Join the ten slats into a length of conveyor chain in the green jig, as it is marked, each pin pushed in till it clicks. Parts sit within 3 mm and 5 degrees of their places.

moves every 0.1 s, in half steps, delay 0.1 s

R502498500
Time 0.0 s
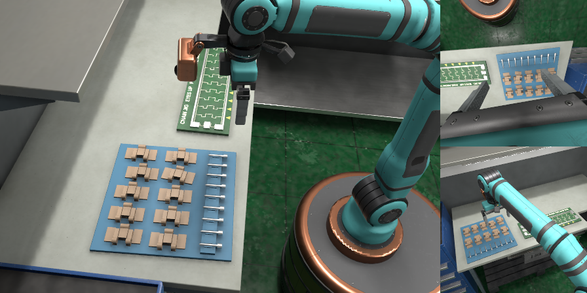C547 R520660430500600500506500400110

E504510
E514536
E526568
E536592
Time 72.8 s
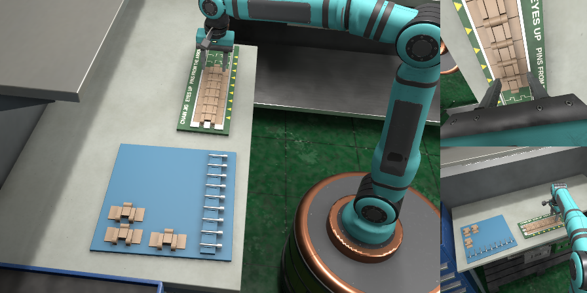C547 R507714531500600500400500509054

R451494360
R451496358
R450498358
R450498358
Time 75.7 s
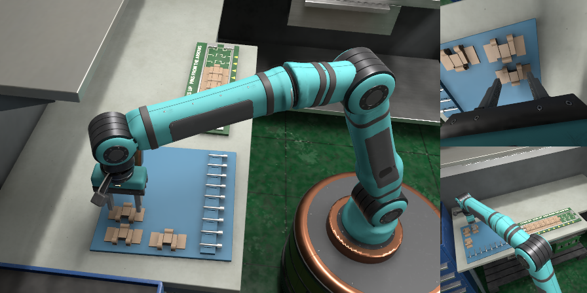C547 R458716399500600500400500505054

hold
R500498504
hold
hold
R502496504
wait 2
R502508504
R502520504
R502528504
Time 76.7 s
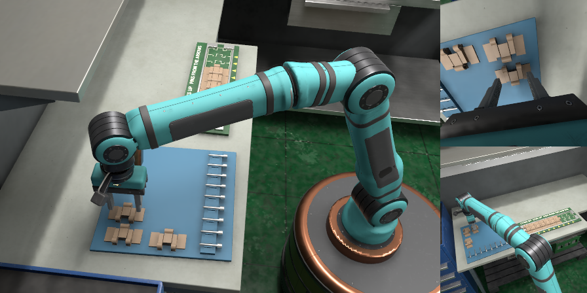C547 R458717399500600500400500505054

R502528502
R502518502
hold
R502502502
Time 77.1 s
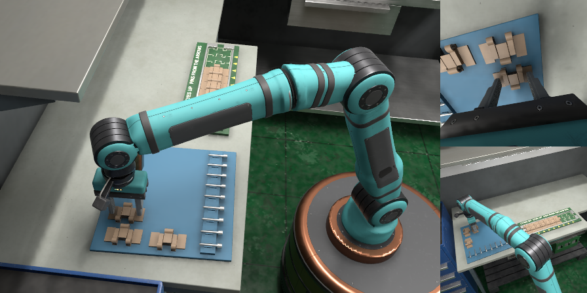C547 R458721399500600500400500505054

hold
R502498502500500500460
R502498502500500500460
R502496502500500500460
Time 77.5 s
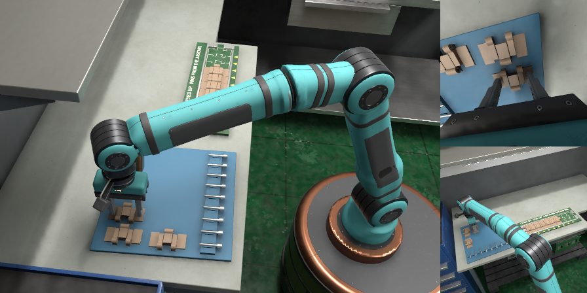C547 R458722399500600500400500505044

R502496502500500502490
R502496502500500500490
R502496502500500500490
hold
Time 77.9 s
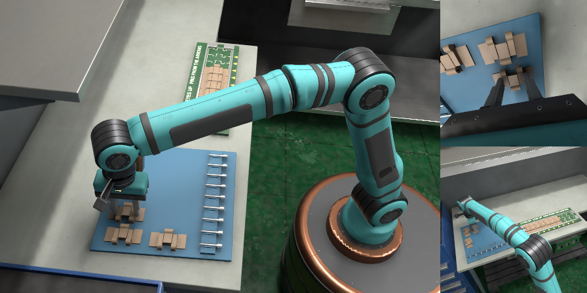C547 R458722399500600500400500505040

hold
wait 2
R502482502
R502464504
R507448518
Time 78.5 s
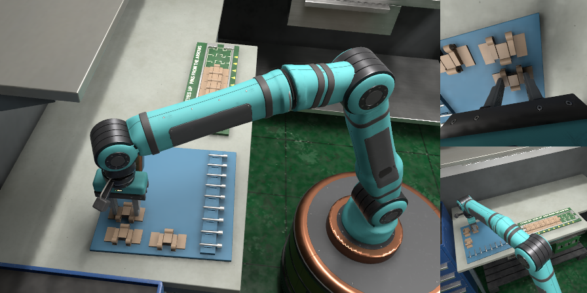C547 R458721399500600500400500505040

R514444537
R526454573
R537468604500502498500
R544482626500502496500
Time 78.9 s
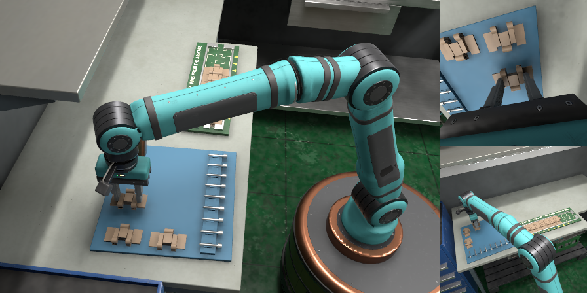C547 R460713406500600500400500505040

R549490638500502494500
R550496641502500494500
R552496643502500494500
R552496643
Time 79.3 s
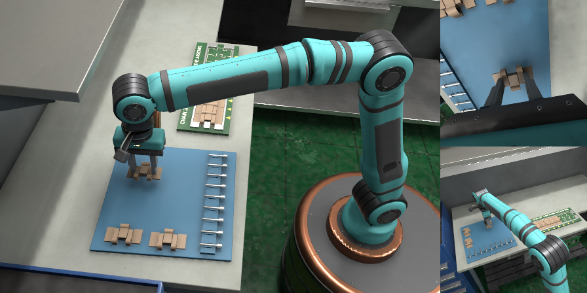C547 R467712427503600499400503506040

R552496643500502496500
R550496643500502496500
R551498643502502494500
R551498643
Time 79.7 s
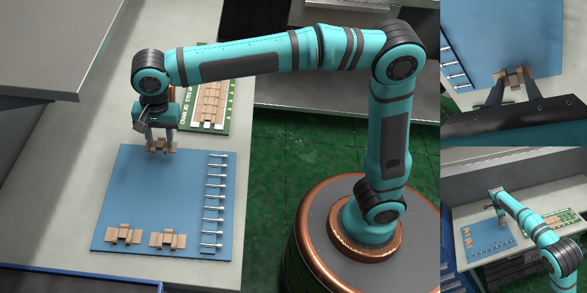C547 R475712449505600499400505506040

R552498643502500494500
R552498643
R552496643500502496500
R552496641502502496500
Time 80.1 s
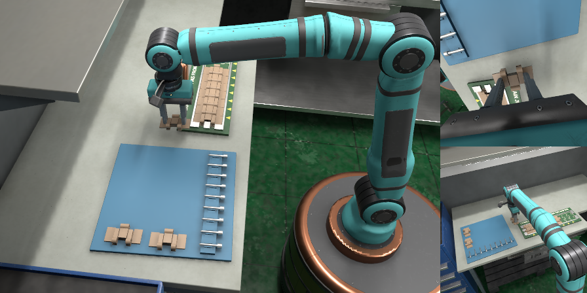C547 R483712471508600499401508507040

R552496641502502494500
R550496641
R551498641502500494500
R551498642
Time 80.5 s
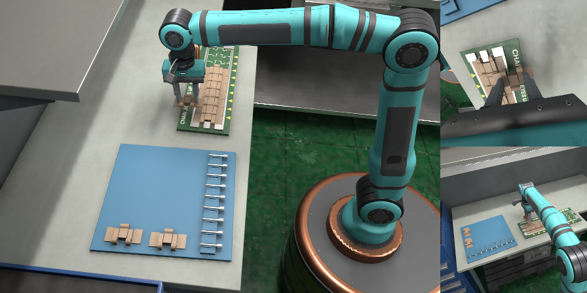C547 R491712493510599499401510508040

R551498642500500494500
R551496640
R551496641502502494500
R551496640502502494500
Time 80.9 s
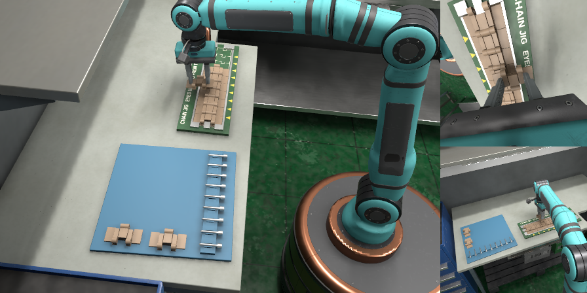C547 R498712515513599498401513508040

R551498640502502494500
R550502638
R547504630502500496500
R537510605502500496500
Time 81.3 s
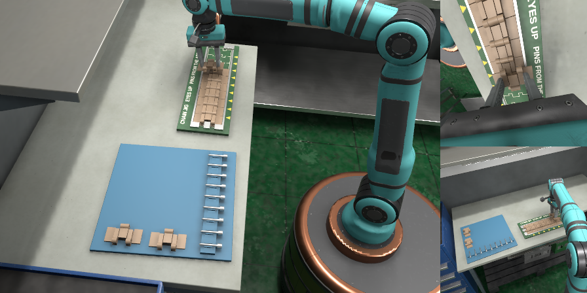C547 R506712537515599498402516509040

R527514574
R516514543
hold
hold
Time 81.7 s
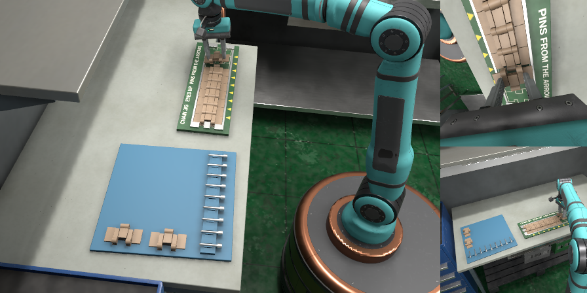C547 R510715549517598498402517509040

hold
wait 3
R502496496
R501496494
hold
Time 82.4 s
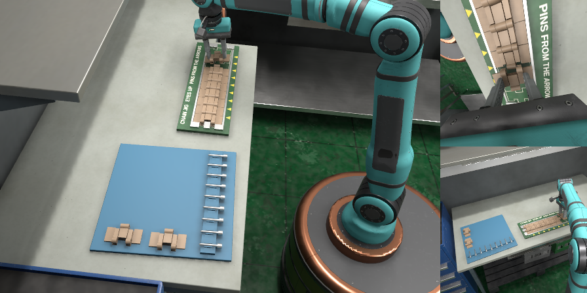C547 R510715550517598498402517509040

hold
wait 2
R502502500
R502506500
R504508500
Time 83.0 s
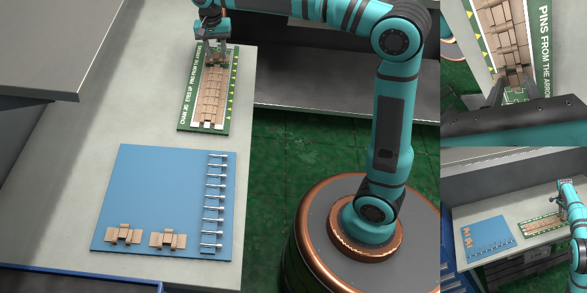C547 R510715549517598498402517509040

R504506498
R506504497500500502500
R506504497500500504500
R506508497501500510500
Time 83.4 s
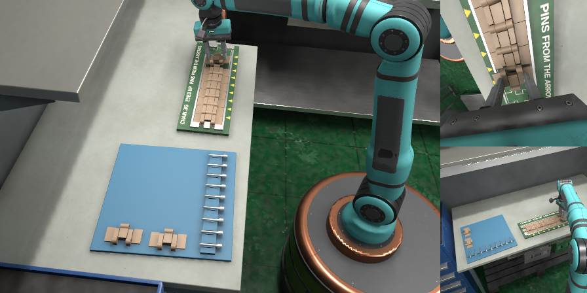C547 R510716549517599498402517509040

R504510498501502516500
R504510498502502520500
R502510498502500520500
R502510498502500518500
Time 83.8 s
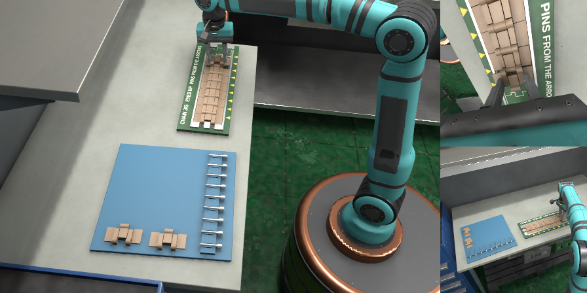C547 R511718549511599499401511509040

R500508498501500514500
R502508498501500512500
R502506498
R502502498501500506500
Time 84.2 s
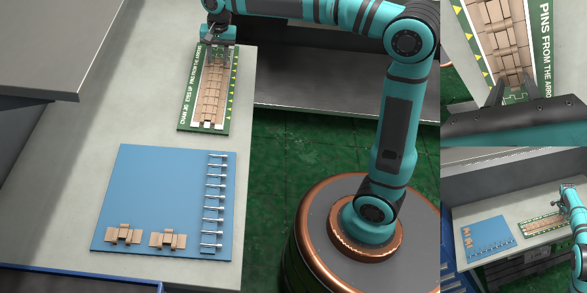C547 R511720549502600499400502509040

R502500498
hold
hold
hold
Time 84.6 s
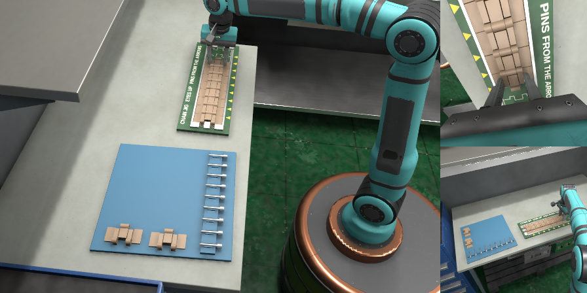C547 R511721549500600500400500509040

hold
R502498498500500500514
hold
hold
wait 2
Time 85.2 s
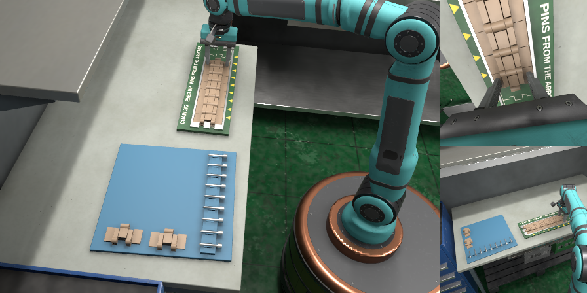C547 R511721549500600500400500509054

hold
R502482498
R501466492
R497454468
R492454438
R487466401
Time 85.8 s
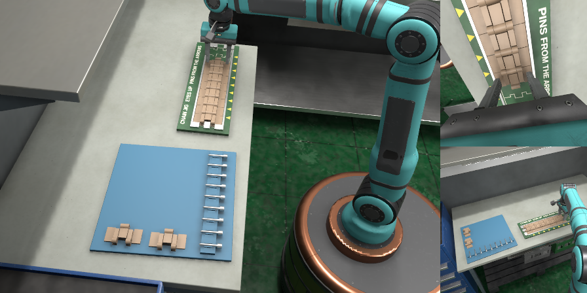C547 R511717548500600499400500509054

R482480373
R480488355500498500500
R478494347
R478496345
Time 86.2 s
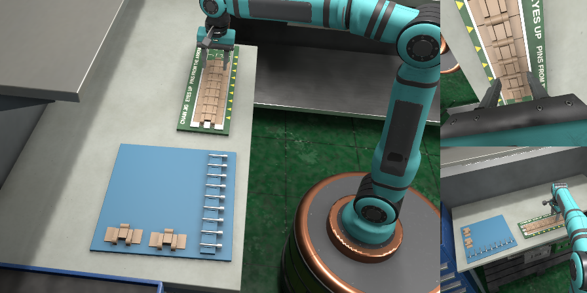C547 R508713531500600500400500509054

R478498343
R478496343
R478498341
R477498343498498502500
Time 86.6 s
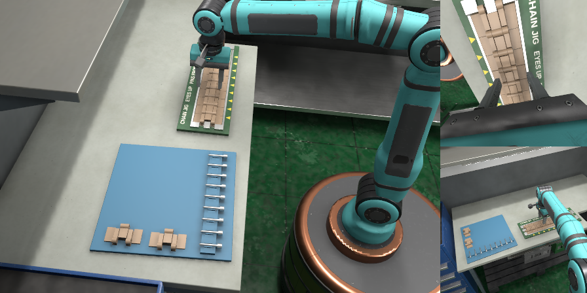C547 R504713507500600500400500509054

R476498341
R477498343
R478498343
R478498343500498500500
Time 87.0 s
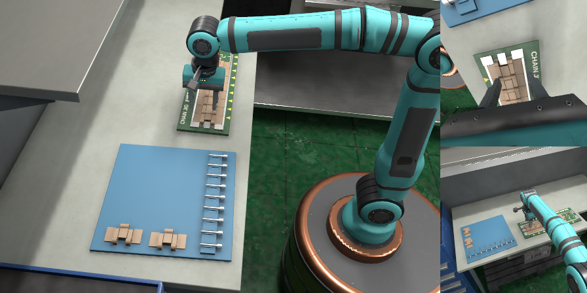C547 R500713483500600500400500508054

R478496343
R476496341
R477498343
R477498343
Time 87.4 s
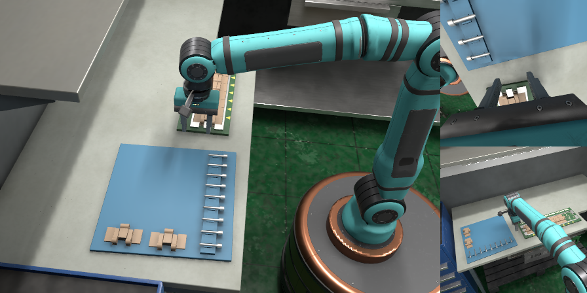C547 R496713459500600501400500507054

R477498343
R477498343498498500500
R477500343
R475500343
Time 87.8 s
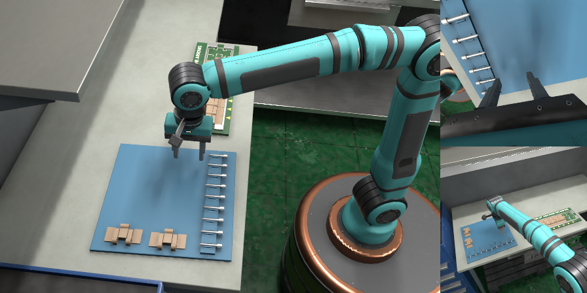C547 R493713435500600501400500507054

R476498343
R476498343
R476498345
R479502349498498500500
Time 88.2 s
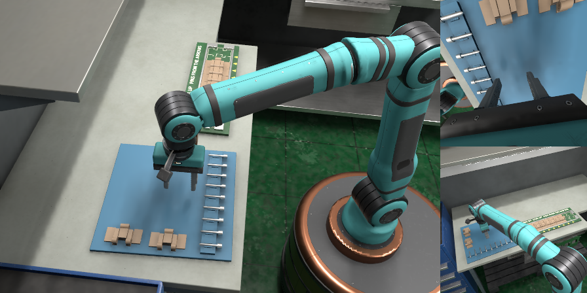C547 R489713410500600501400500506054

R479504357
R483512383
R487518415
R493514450
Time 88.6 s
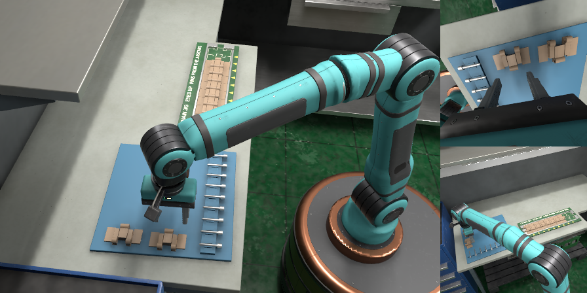C547 R485714388500600501400500505054

hold
hold
hold
hold
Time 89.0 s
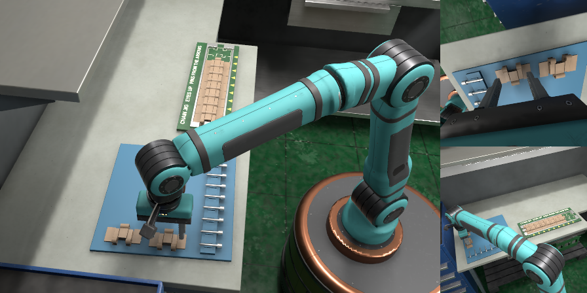C547 R484716381500600500400500505054

hold
R502498502
hold
R502498506
R502498506
R502498506
hold
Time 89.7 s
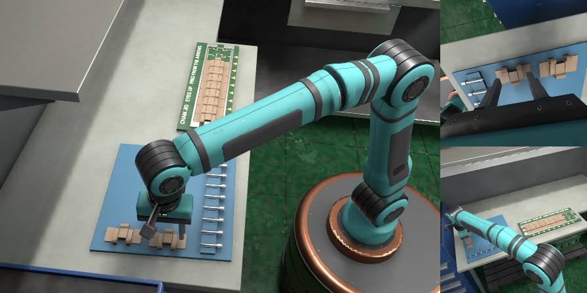C547 R484716382500600500400500505054

hold
R502508502
R502520502
R502528502
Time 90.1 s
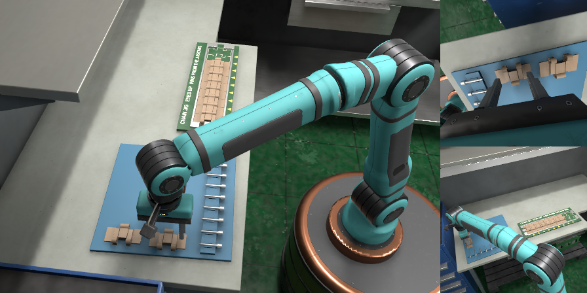C547 R484717382500600500400500505054

R502530502
R502520502
hold
R502502502
